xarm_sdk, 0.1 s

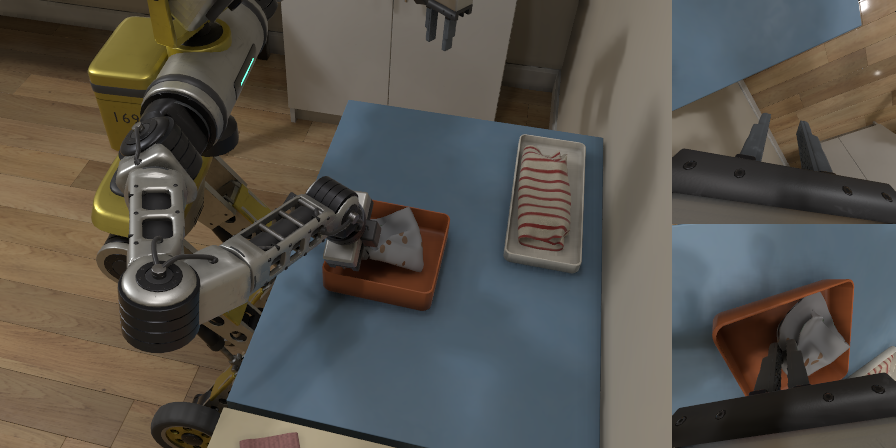R 331 -163 57, 15 43 -89, 5 89 44, 9. L 400 353 133, 0 0 -100, -77 64 0, 34. Base. Camera 446 -933 939, -14 67 -73, 98 19 -1
right.set_servo_cartesian([330.7, -162.9, 57.2, 153.5, 6.3, 173.5])
right.set_gripper_position(68)
left.set_servo_cartesian([400.1, 352.5, 133.1, -179.8, 0.0, -129.5])
left.set_gripper_position(266)
base.move(0.0, 0.0, 0.0)

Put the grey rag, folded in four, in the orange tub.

right.set_servo_cartesian([330.2, -175.5, 34.7, 158.9, 2.2, 174.4])
right.set_gripper_position(35)
left.set_servo_cartesian([400.2, 352.9, 132.4, -179.9, -0.1, -129.5])
